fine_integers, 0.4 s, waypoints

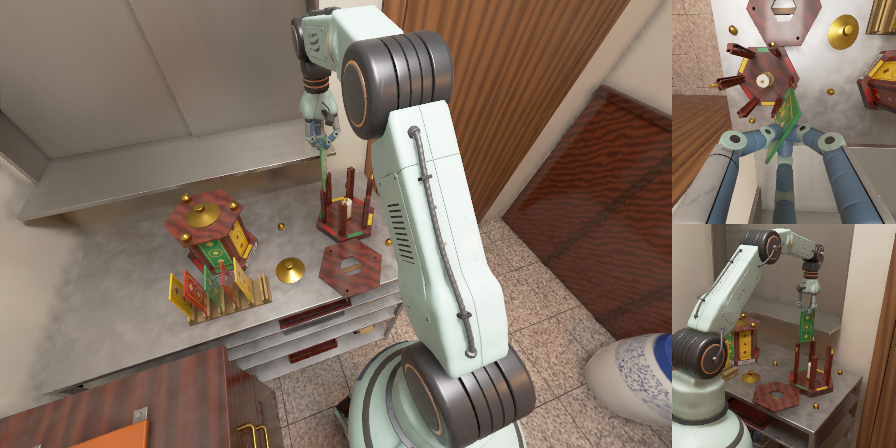R 577 -155 318, -5 -1 -100, 70 71 -5, 0, tips 0 -11 146, 6 4 145, -5 4 146. Base. Head -34 51. Camera 32 168 756, 52 -35 -78, -56 -83 0
57738,-15532,31784,-11751,-28698,500,40,0,-1057,14635,645,431,14477,-475,410,14550,0,0,0,-5961,8983

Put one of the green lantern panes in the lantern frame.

57766,-15504,22888,-11752,-28699,499,0,0,309,13924,-797,-450,13489,950,-557,13404,-8,0,-1,-5936,8981
